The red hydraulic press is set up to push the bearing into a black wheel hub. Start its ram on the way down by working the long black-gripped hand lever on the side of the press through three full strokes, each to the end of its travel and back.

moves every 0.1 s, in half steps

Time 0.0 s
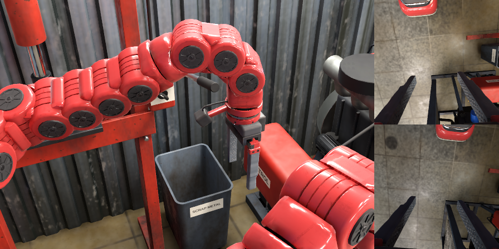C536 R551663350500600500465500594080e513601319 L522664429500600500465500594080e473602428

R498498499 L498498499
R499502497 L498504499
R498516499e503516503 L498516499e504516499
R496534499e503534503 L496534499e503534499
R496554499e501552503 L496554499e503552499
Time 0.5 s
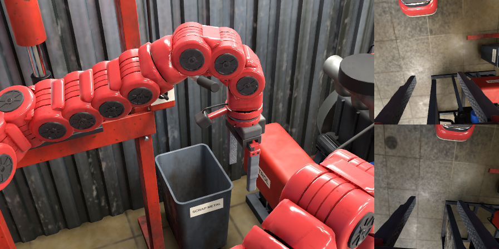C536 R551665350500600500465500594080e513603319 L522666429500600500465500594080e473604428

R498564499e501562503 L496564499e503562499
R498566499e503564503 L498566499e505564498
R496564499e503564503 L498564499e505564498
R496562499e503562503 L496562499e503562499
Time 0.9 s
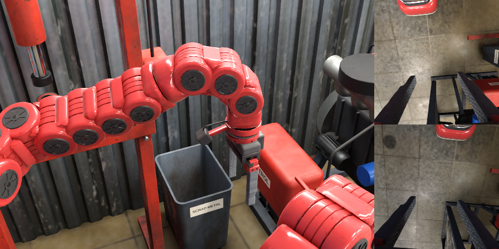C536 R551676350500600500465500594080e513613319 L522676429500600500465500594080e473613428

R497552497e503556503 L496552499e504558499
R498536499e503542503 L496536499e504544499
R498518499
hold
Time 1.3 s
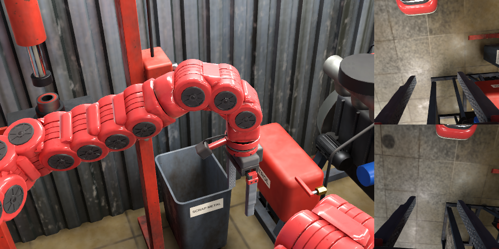C536 R551683350500600500465500594080e513621319 L522683429500600500465500594080e473621428

hold
hold
L494494517498490495500
L490490535496478488500
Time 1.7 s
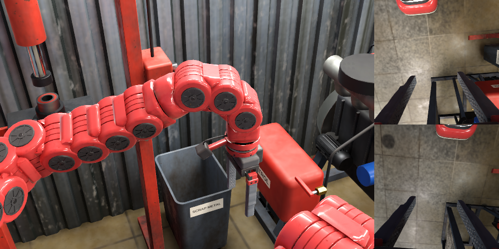C536 R551683350500600500465500594080e514621319 L522683429500600500465500594080e473622429

L482484559493466483500
L476478574490458480500
L471472583488454479500
L471470589489452477500
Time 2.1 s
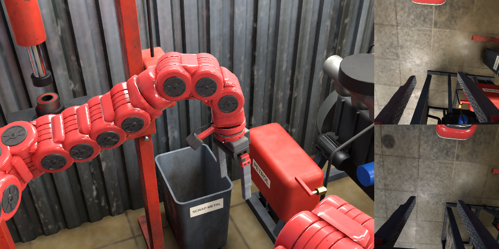C536 R551683350500600500465500594080e514621319 L519681440510599497447508584080e464624438

L471470589489454477500
L471470589489454477500
L471470589487454476500
L470468591489452477500e432502555
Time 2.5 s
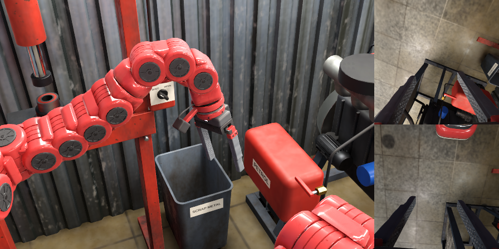C536 R551683350500600500465500594080e514621319 L515676454523597495429521568080e454627447

Re501498503 L470468591489452477500e430496554
Re502498501 L470470591488452479500e434498551
R497498497e503498503 L470470591489454477500e441510547
Re503500503 L472468592489454477500e449514544
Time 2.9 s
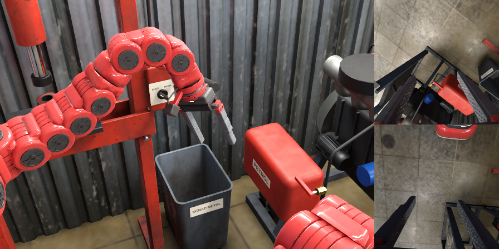C536 R551683350500600500465500594080e514621319 L511672469536593497418533546080e444627455

L472472592489454477500e448512539
L472472594489452477500e444504540
L471470596489452477500e444498538
L471468596489452477500e451502536
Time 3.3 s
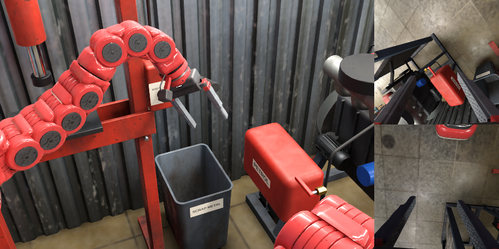C536 R551683350500600500465500594080e514621319 L507668483547588501414546522080e435628462

L473470596489452477500e458506534
L473472596490452475500e462514531
L475472597491452478500e468512531
L474474599491452478500e468510531
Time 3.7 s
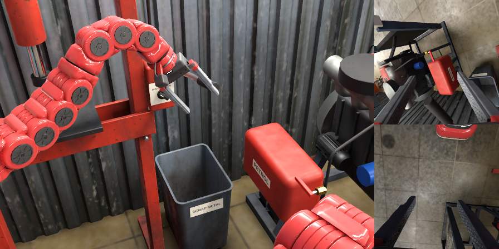C536 R551683350500600500465500594080e514621319 L503663499556582509418557496080e428629467

L476476600491452478500e472508531
Re499496502 L481478597491452476500e478506526
L486486590491452476500
L492492578491454476500
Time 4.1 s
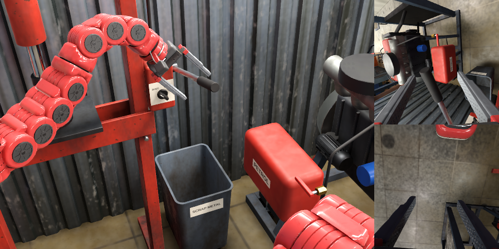C536 R551683350500600500465500594080e513621319 L500661515562576520429565473080e424631471

L501498559491458478500
L506502538493464483500
L506502519496476488500
L502500505498486493500
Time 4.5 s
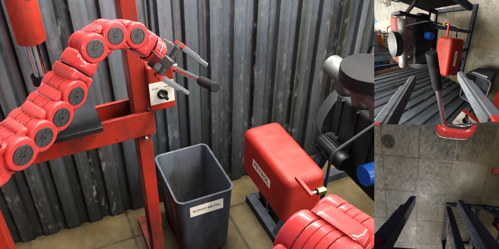C536 R551683350500600500465500594080e514621319 L500661523564571530443570456080e424634471

hold
hold
hold
hold
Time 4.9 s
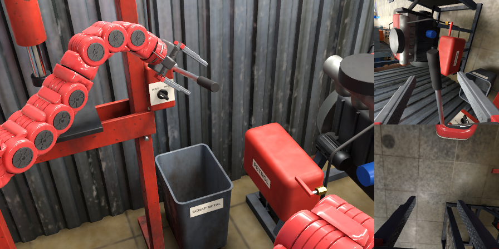C536 R551683350500600500465500594080e514621319 L500661523564570531445570455080e424635471

hold
hold
L498494495
hold
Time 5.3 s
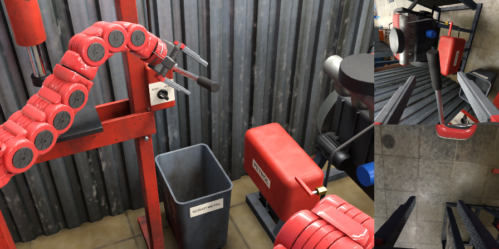C536 R551683350500600500465500594080e514621319 L501661523564570531445570455080e425635471

hold
hold
hold
L513508500
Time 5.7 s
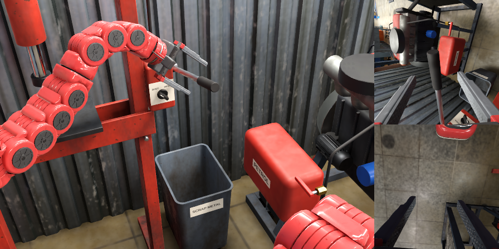C536 R551683350500600500465500594080e514621319 L500661523564570531445570455080e424635470

L527520503
L545534509500498500500
L555542513
L554544515502496501500
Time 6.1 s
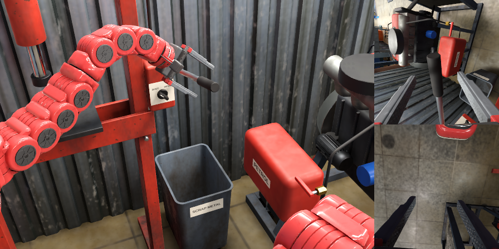C536 R551683350500600500465500594080e514621319 L506665524564570531445570454080e428635471

L548542515
L537530511
L525520509
L513508505
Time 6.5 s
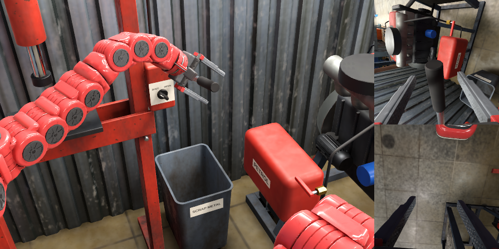C536 R551683350500600500465500594080e513621319 L513672527563570532445570454080e434635472

hold
hold
hold
hold
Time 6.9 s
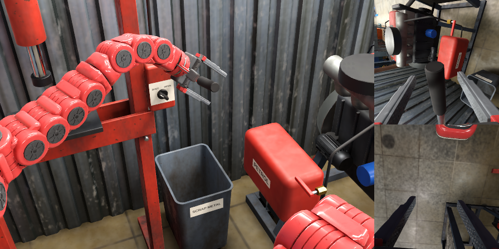C536 R551683350500600500465500594080e513621319 L514672527563570532446570454080e434635471

L499498497500500500460
L499498497500500500460
L499498497500500500460
hold
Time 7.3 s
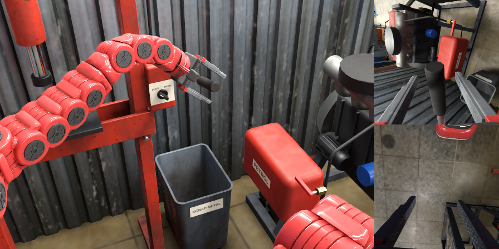C536 R551683350500600500465500594080e513621319 L514673527563570532446570454064e434635471

L497496497500500500460
L497496497500500500460
L497496497500500500461
L499496497
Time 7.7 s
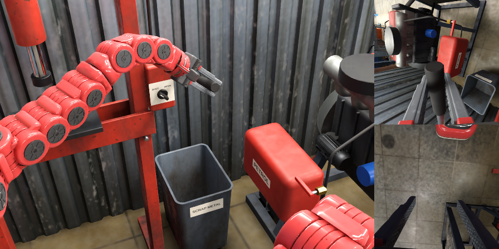C536 R551683350500600500465500594080e513621319 L514673527563570532446570454027e434635472

L499498497
L500508494504500501500
L501520492508498503500
L503546486515498505500
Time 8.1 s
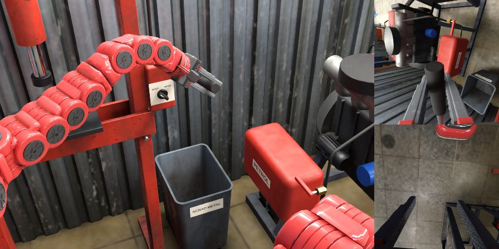C536 R551683350500600500465500594080e513621319 L514674527563570533445570455027e434636471

Re503498503 L503568484521500507500e504548465
Re503496503 L504592482526500511500e509578455
L503604484530500512500e518604447
L502614488531500513500e525624435
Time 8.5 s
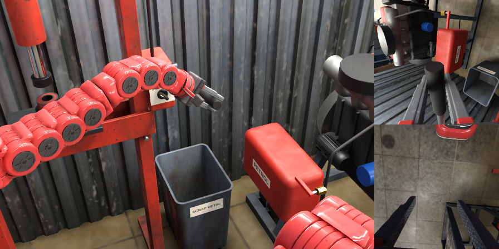C536 R551683350500600500465500594080e514620319 L515686524559568543442573465027e435646464

L501614492534500512500e533636429
L500616500536500512500e543642424
L499622504535500514500e554648417
L494624511535500514500e557648420
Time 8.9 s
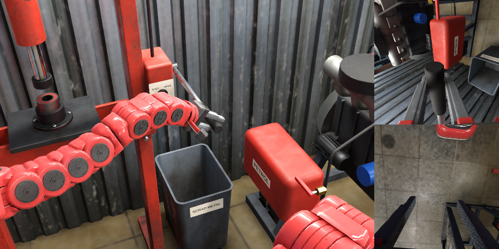C536 R551683350500600500465500594080e513620319 L515703524556562555438575478027e441667453

L492628516536500517500e551640431
L488626521536500517500e534624450
L487616525532500517500
L487598525526500516500
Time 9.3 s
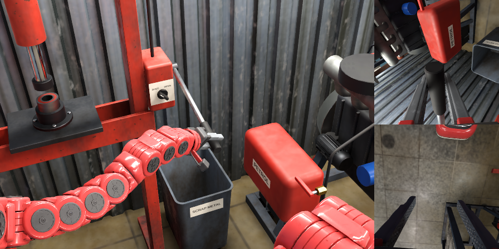C536 R551683350500600500465500594080e514620319 L514721527551554567433573493027e447687443

L486580523523500512500
L488564521518500510500
L490548516512500508500
L492534512508500507500
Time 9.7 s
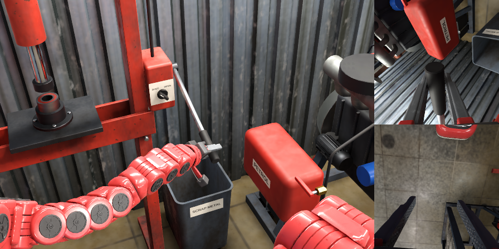C536 R551683350500600500465500594080e514620319 L513732530549548573429570501027e447695443

hold
L496506501499500502500
L500486494492500499500
L504454482482502496500
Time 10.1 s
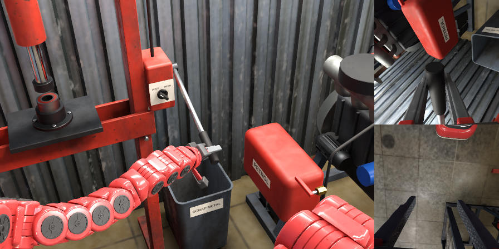C536 R551683350500600500465500594080e514620319 L513732530548548573428570501027e447696443

L507424473474502491500
L508396471465502486500
L508380471461500484500
L509368475459502484500
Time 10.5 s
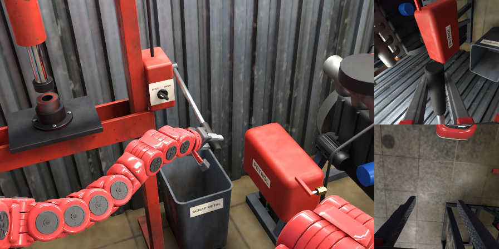C536 R551683350500600500465500594080e513620319 L514718526551558564432572488027e448684443

L507360481458500481500
L503356491458500481500
L500356500459500479500
L497362508460500480500
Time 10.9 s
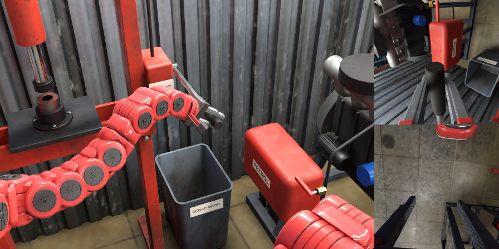C536 R551683350500600500465500594080e513620319 L515696524556567548438573470027e445664455

L495370513464500481500
L492388516470500483500
L492408516476498485500
L494436513484500490500
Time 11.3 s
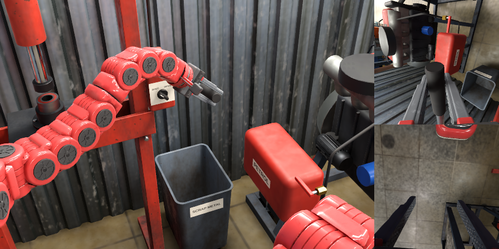C536 R551683350500600500465500594080e513620319 L514678526561571535443570457027e439645468

L495458509490498492500
L497486503499498496500
L499514496507498498500
L501542490516498503500e512558466
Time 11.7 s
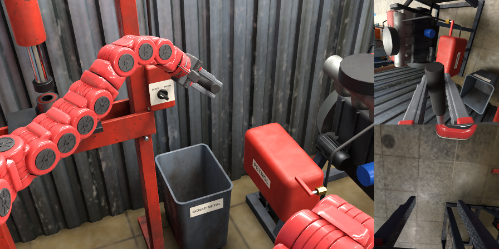C536 R551683350500600500465500594080e513620319 L514674527562571533445570454027e438641471

L505568485523500506500
L505590485526500509500
L505606485530500510500
L504614489534500512500e539618418
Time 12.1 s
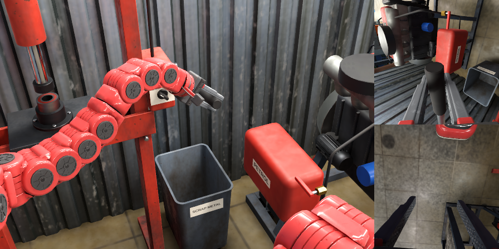C536 R551683350500600500465500594080e513620319 L515686524559568543442573464027e442656461

L502620494534500512500e542624415
L498622499535500514500
L496626505535500516500
L494626513535500516500
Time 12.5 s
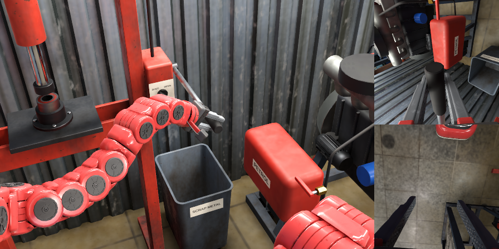C536 R551683350500600500465500594080e513620319 L515704524555562556437575479027e448675448

L490624518535500516500
L488616521533500516500
L487608525531500515500
L487592525525500513500
